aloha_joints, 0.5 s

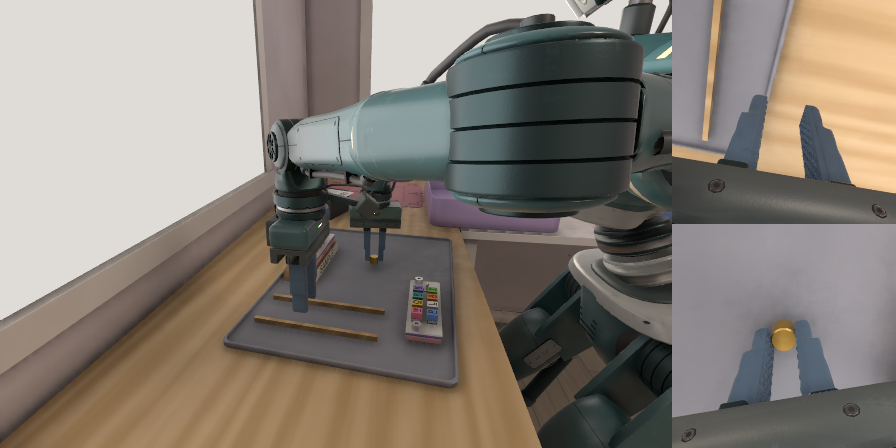R joints 83 46 -104 116 -103 75 -18, 381 -167 36, 0 0 -100, 100 2 0, 19. L joints 94 41 -100 98 -88 82 51, 474 177 122, 0 0 -100, 12 99 0, 28. Torso joints 345. Base. Camera 376 629 390, 11 -94 -33, -99 -12 0
[1.636, 0.709, -1.752, 1.718, -1.542, 1.432, 0.887, 0.25, 1.445, 0.797, -1.817, 2.025, -1.799, 1.311, -0.319, 0.17, 0.345, 0.000, 0.000, 0.000]

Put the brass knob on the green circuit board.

[1.641, 0.710, -1.750, 1.719, -1.538, 1.436, 0.886, 0.25, 1.479, 0.582, -1.787, 2.189, -1.791, 1.400, 0.122, 0.00, 0.342, 0.000, 0.000, 0.000]
